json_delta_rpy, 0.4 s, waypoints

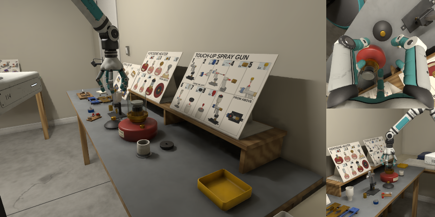R 438 347 211, 0 1 -100, 99 16 0, 87, tips 0 -52 147, 49 -16 147, 30 42 147, -30 42 147, -49 -16 147. Camera 454 -646 402, 22 93 -30, 97 -23 -1

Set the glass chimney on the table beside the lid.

{"arm": {"position": {"x": 40.2, "y": -48.2, "z": 38.5}, "rotation": {"roll": -0.5, "pitch": 0.0, "yaw": -17.1}, "grip": 0.64, "thumb": {"thumb_x": 0.0, "thumb_y": -6.6, "thumb_z": 0.0}, "index": {"index_x": 6.7, "index_y": -1.9, "index_z": 0.0}, "middle": {"middle_x": 5.0, "middle_y": 6.1, "middle_z": 0.0}, "ring": {"ring_x": -4.0, "ring_y": 6.1, "ring_z": 0.0}, "little": {"little_x": -7.0, "little_y": -1.9, "little_z": 0.0}}}
